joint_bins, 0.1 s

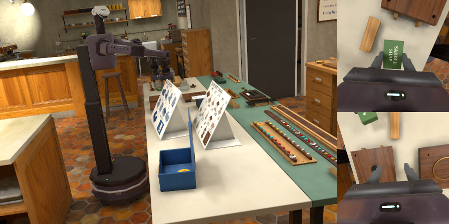R joints 82 33 -98 84 -64 4 52, 530 -90 117, 1 28 -96, 100 -3 0, 63. L joints 78 41 -104 99 -54 -6 65, 464 105 67, 6 -28 -96, -98 -21 0, 51. Torso joints 859. Base. Camera 403 -2584 687, 4 95 -30, 99 -8 -11

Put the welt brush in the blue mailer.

126 117 129 120 129 126 133 147 131 141 129 143 127 122 146 108 128 128 128 128
